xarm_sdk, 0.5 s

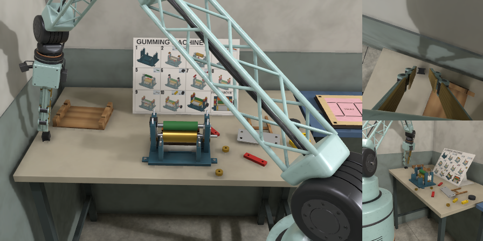R 818 -591 896, 24 4 -97, 19 -98 0, 46. Base. Camera 319 509 1627, 1 -84 -55, -100 -2 1
arm.set_servo_cartesian([818.0, -591.5, 896.5, 179.8, -13.9, 11.3])
arm.set_gripper_position(224)
base.move(0.0, 0.0, 0.0)

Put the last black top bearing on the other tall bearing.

arm.set_servo_cartesian([817.7, -589.6, 858.4, 179.9, -13.8, 11.3])
base.move(0.1, 0.0, 0.0)
